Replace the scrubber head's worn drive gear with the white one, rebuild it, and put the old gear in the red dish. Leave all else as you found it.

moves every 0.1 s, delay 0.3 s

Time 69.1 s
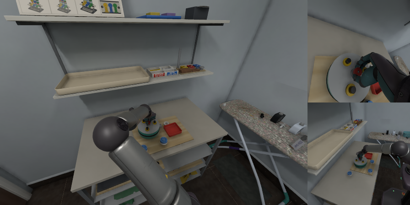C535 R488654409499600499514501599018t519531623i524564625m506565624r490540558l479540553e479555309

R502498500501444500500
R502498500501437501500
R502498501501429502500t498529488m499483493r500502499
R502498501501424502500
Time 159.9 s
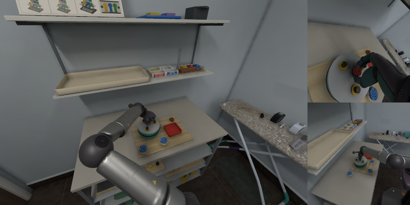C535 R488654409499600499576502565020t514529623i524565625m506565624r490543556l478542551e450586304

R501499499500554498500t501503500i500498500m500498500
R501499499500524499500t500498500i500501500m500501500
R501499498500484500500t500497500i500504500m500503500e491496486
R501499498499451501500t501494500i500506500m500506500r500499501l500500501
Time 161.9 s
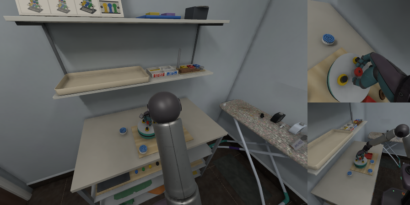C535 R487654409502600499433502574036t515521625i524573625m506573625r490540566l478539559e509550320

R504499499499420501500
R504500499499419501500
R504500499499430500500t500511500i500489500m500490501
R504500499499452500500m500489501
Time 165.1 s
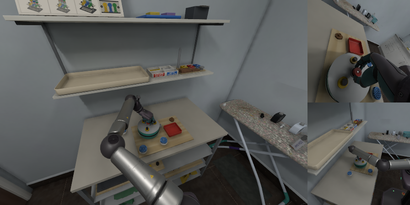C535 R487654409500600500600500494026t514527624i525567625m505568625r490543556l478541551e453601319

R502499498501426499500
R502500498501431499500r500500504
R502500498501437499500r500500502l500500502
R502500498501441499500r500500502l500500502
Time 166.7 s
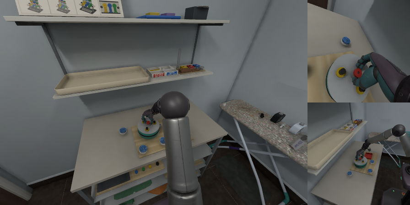C535 R487654409501600501405501531037t515521624i524573625m506573625r490540566l478539560e516556329

R503500499499438500500t500506500i500493500m500494500
R503500498498461500500t500507499i500496499m500497499r500500499l501500499
Rt500504500i500495500m500495500r500500501l501500500
R502499498499493500500t500498500i500496500m500495500r500500501
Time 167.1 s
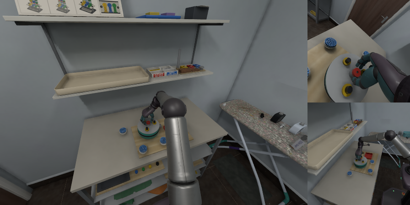C535 R487654409500600501414500448031t515524624i524570625m506570625r490540566l478539560e517573343

hold
Rt500499500m500499500
Rt501510498i499497499m500497498r500500499l500500499
Rt501519496i499493498m499493497r500500497l500500497
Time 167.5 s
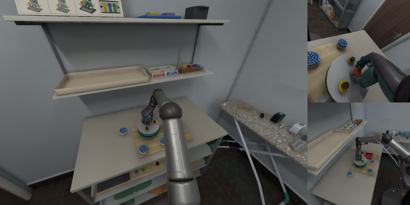C535 R487654409500600500424500435025t515525624i524565625m506565625r490540566l479539559e516578346

Rt501519495i499492498m499492497
Rt501518495i499490497m500490497r500500497l501500497
Rt501518495i499489497m500489496r500500497l501501497
R501500499r500500497
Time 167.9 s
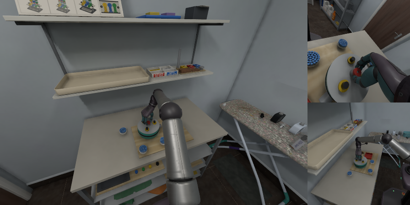C535 R487654409500600500424500435021t515528624i524564625m506565625r490540564l479539557e516578346

Rt501519494i498490497r500500497l500500498
Rr500500497l500500498
hold
hold
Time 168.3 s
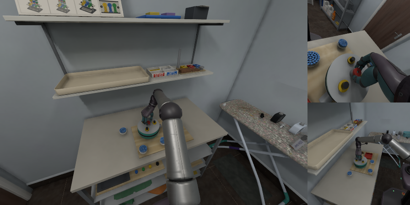C535 R487654409500600500424500435020t515528624i524563625m506564625r490540560l479540554e516578346

R501500500500525500500t502520494r500501498l500501499
R501500499500550500500t502521493i498489496e508459475
R501499499500570500500l500501499
R501500499500578500500r499501499l500501499
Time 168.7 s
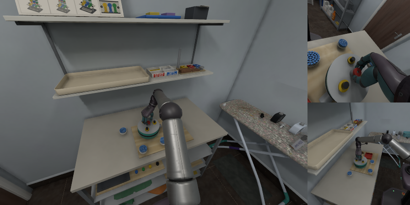C535 R487654409500600500421500438020t515528624i524564625m506564625r490540558l479540552e517577345

R501500499500580500500
R501500499500581500500
R501500498501581500500i499490497r500502499e471461451
R501500498501579499500
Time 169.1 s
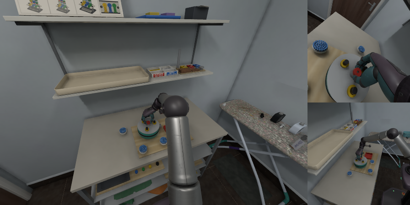C535 R487654409500600499401500514020t515528624i523563625m506564625r490541556l478541551e518559333

R501500498501570499500
R501500498501561499500
R501501498501553500500
R501501498501550500500
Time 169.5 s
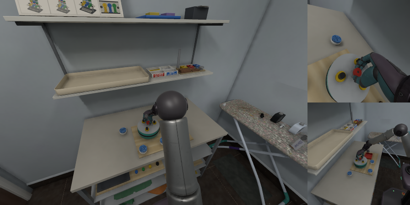C535 R487654409500600499448501585020t514529624i524563625m506565625r490543556l478542551e506549318

R500501499500550499500e394547469
R500500499500551498500
R499499499500554498500
R499499499500559498500
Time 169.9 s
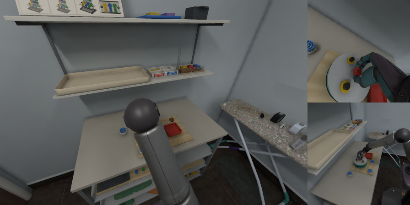C535 R488654409498600499504501600020t515529624i524564625m506565625r490543556l478542551e481553309

R499499499500564498500
R499499500500571498500
R499500500499576498500e486578537
R500500500499579498500
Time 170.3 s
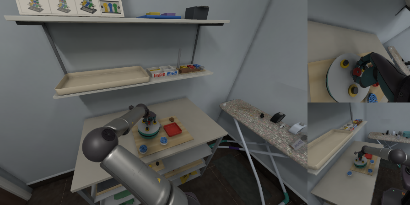C535 R488654409498600500562502578020t515529624i524564625m506564625r490543556l478542551e453579303

R500500499499573498500t502514496i499493498m500492497
R500500498499553498500t501503499i500499499m500498499
R500500498499523498500t502498500i500502500m500501500
R500500498498483499500t502497500i500504500m500503500e491500486
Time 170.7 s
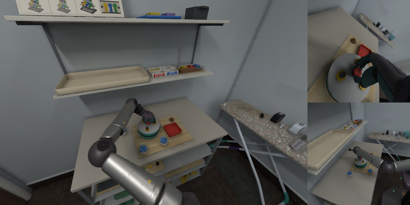C535 R488654410499600501600501505020t513529624i524563625m506565625r490543556l478542551e451600316

R500500498498451500500t502494500i500507500m500506500r500500501l500500501
R500499498499430500500t501493500i500508500m500507500r500498504l500500503
R501499498500423500500t500496500i500505500m500504500r500499503l500499503
R502499497501424499500t500499501r500498506l501498505e506435460
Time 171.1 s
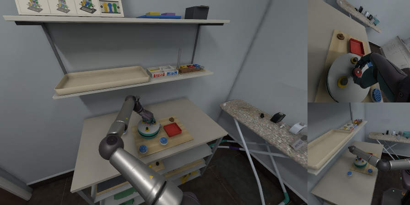C535 R487654409499600500600501504028t515525624i524567625m506569625r490543556l478542551e451601317

R502500497501428498500r500499505l500499503
R502501498501434498500r500500504
R501501498501440499500r500500502l500500502
R501500499501444499500r500500502
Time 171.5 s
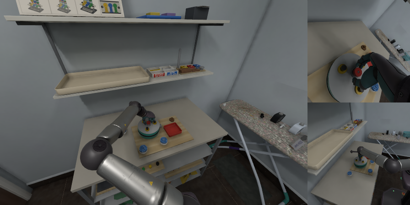C535 R488654409498600499565502576037t515521624i524572625m506573625r490540562l478540556e451582303

R500498499502446500500
R499495500502448500500r500500502l501500501
R499493500502449501500e596470528
R499493501502445501500e583487528
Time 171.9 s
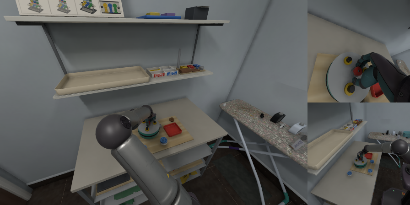C535 R488656409500600498507502600036t515521625i524572625m506573625r490541565l478540558e477556309

R499494501501437501500l500499501
R500495502501429502500
R500496502501423502500
R502497501501420502500
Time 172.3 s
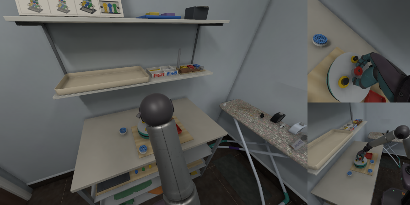C535 R488655409501600499449502586036t515521625i524572625m506573625r490540566l479540559e505549318

R502497500501419502500e521547551
R503498500500418502500
R503499499499418501500
R504500499499429500500t500511499i499491500m500490500
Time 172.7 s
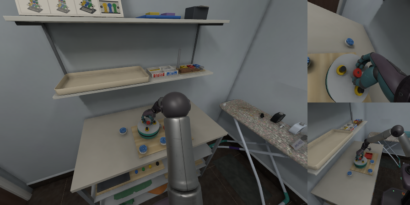C535 R487654409501600501400501507036t515521625i524572625m506573625r490540566l479539560e517558331

R504500499499451500500i499489500m500489500
R503499499499485500500t500505500m500495500
R502499498499524500500t500501500i500499500m500499500e504482490
R502499498499554500500t501511497i499496498m500496498r500500498l500501499
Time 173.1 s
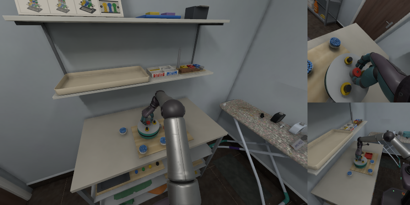C535 R487654409500600501418501442023t515527624i524566625m506565625r490540566l479539560e517576344

R502499498500571500500t502520494i499492497m500491496r500500497l501500497
R501499498500578500500t504522493i499490497m499490496l501501497
R500498498500581500500r500500497e488449450
R500499498500581500500t505522493i498489497m499490496r500500497l501500498
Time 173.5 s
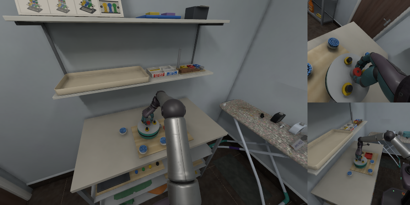C535 R487655409500600500402500478021t513529624i524565625m506564625r490541565l479539558e519567339

R500499498501581500500r500500497l500500498
R500499497501577500500i498490497r500500497l500500498
R501499497501567500500
R500500498501558500500r500501497l500501498e426502467
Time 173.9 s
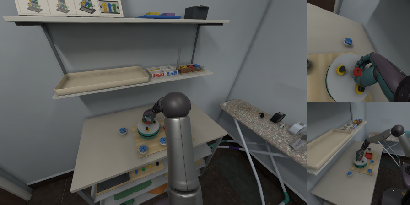C535 R487655409500600499422501562019t513529624i524564625m506563624r490540561l479540555e513552323

R500500498501552500500
R499500499501551499500
R499500499501551499500t505522493i498489497m500491497r499501498l500501498
R499499499500552499500
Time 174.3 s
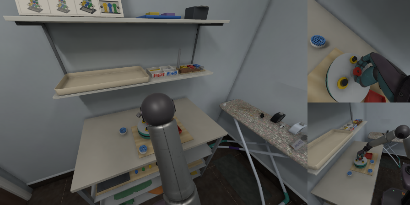C535 R488655409499600499481501598019t514530624i524565625m506563624r490541558l479541553e493549313

R499498500500556498500
R498498500500561498500
R498498500501568498500e444597504
R498498500501574498500
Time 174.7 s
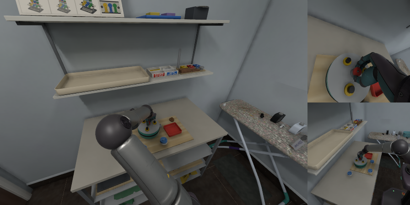C535 R488654409498600499538502593019t515529624i523565625m506563624r490542556l478542551e462567304

R499499500500578498500
R499499501500580498500t505521493i499489497m500492497r500501500e518553560
R500499500500566498500t503510498i500495499m500496499
R501499499499544498500t501500500i500501500m500499500r500499500
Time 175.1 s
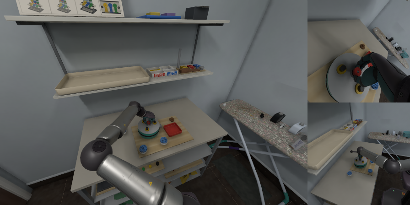C535 R488654409498600500592501539020t513529624i523565625m506563625r490542556l478542551e449595309

R501499499499507499500t501498500i500503500m500502500r500499500
R500499499499469500500t501496500i499505500m500504500
R500499498500441501500t502493500i500507500m500509500r500499502l500499502e474478450
R500499497500426500500t502493500i500505500m500509500r500499504l500499503
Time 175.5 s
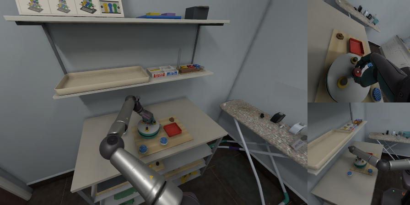C535 R488654409500600500599500484023t512527624i523566625m506564625r490541556l478542551e455603322

R502499497500424499500t502496500r500499507l501497504
R502499498501427498500t501499500m500501500l501499505
R502500498501431499500r500500504
R501501498501437499500r500500502l500500503
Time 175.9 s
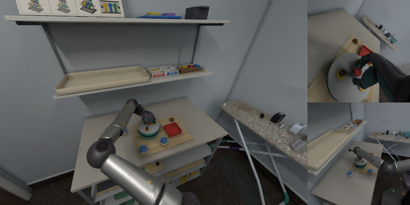C535 R487654409498600499586502552038t515520624i523573625m506574625r490540560l478540554e448592307

R501501498501441500500r500500502
R501499499501445500500l500500502
R500497499502447500500r500500501e604442528
R499494500502449500500
